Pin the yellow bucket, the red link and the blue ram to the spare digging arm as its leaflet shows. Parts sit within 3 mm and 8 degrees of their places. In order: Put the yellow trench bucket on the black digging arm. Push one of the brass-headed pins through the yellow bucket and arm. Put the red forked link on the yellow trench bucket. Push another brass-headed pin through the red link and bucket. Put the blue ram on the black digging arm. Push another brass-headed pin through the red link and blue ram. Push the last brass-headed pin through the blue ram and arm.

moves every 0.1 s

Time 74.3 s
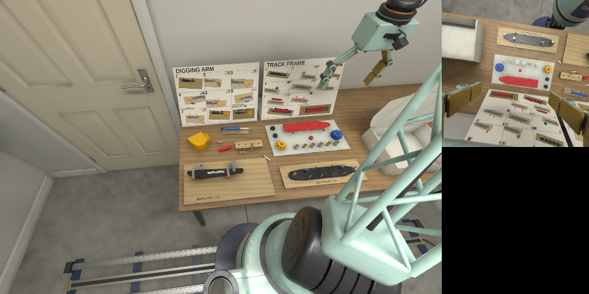C558 R625620399500600500401500488176e587454322 E494558

hold
B500502500
B500507500
B500514500
B500522500
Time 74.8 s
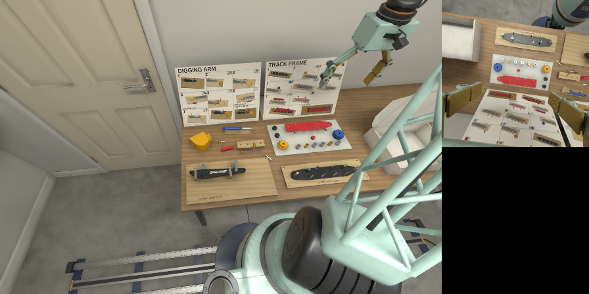C558 R625620399500600500401500488176e589454322 E494558

B500529500
B500536500
B500543499
B500549499
B500554500
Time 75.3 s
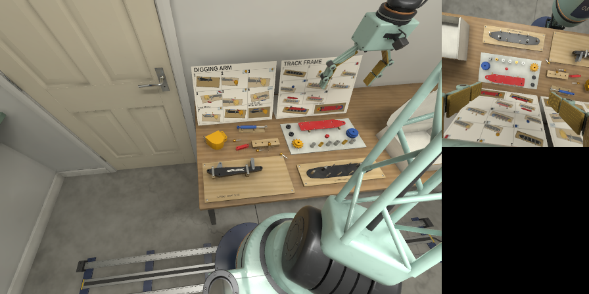C558 R625620399500600500401500488176e590454322 E494558

B500558500
B501561499
B501565499
B500568500
B499570500
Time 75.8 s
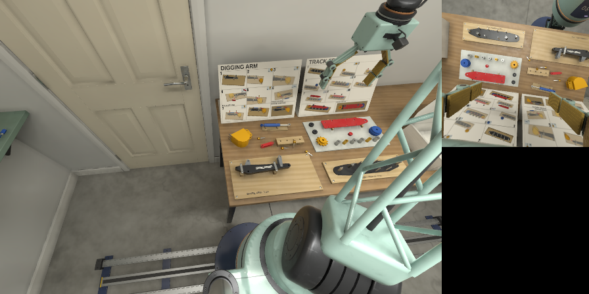C558 R625620399500600500401500488176e591454323 E494558

B500571500
B500571499
B500571499
B500569499
B500567500
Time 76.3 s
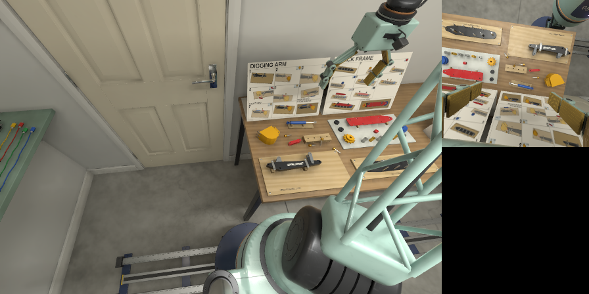C558 R625620399500600500401500488176e591454322 E494558

B500565500
B500561500
B500557499
B500551499
B500546500
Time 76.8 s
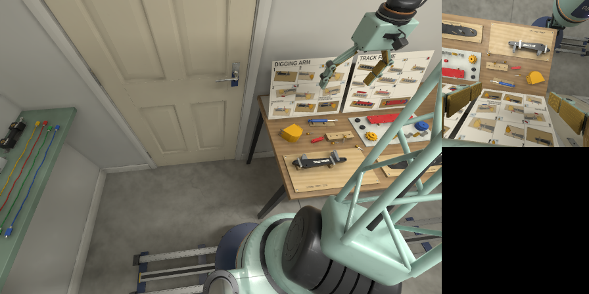C558 R625620399500600500401500488176e590454322 E494558

B500540500
B500534500
B500527500
B500520500
B500512500
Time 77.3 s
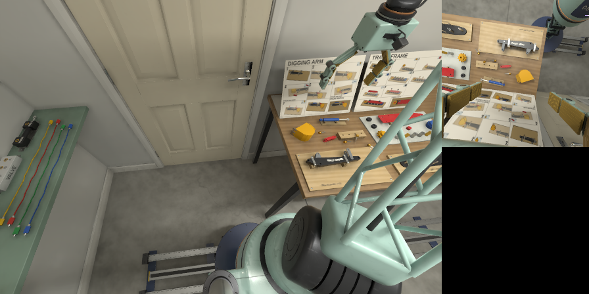C558 R625620399500600500401500488176e588454322 E494558

hold
hold
hold
R500501500500500500500
R500506500e499506500
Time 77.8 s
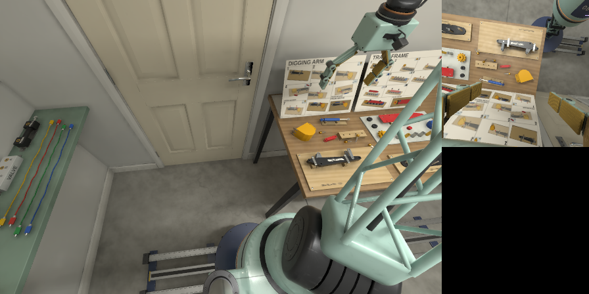C558 R625620399500600500401500488176e587454322 E494558

R500513500e499513500
R500520500e500520500
R500524500e500522501
R500527500e501524503
R500525500e501523502
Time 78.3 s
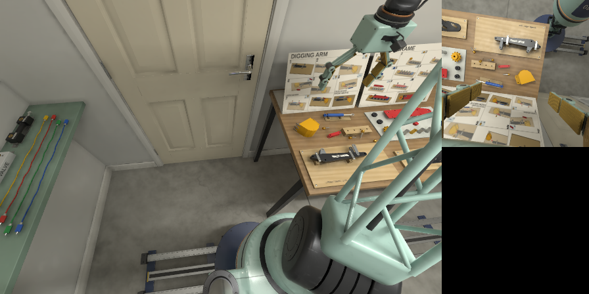C558 R625622399500600500401500488176e588454323 E494558

R500522500e500521500
R500520500e499521499
R500521500e499521499
R500522500e500522500
R500521500e500521500
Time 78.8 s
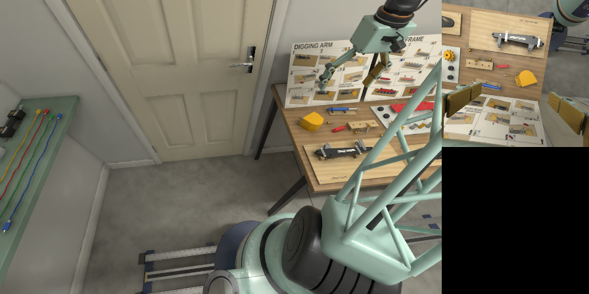C558 R625622399500600500401500488176e588455323 E494558

R500520500e499521499
R500521500e500522500
R500521500e500522500
R500522501e500521500
R500520500e499521499
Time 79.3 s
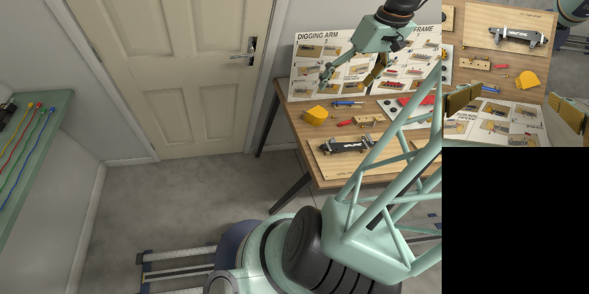C558 R625622399500600500401500488176e588454323 E494558

R500515500e498519496
R500507500e498512496
hold
R500501500
hold
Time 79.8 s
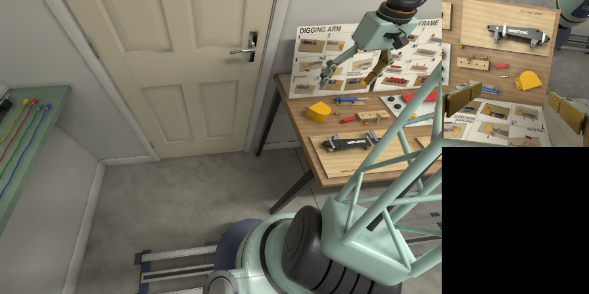C558 R625620399500600500401500488176e587454322 E494558

hold
hold
E490496
E466487
E432474
E400462
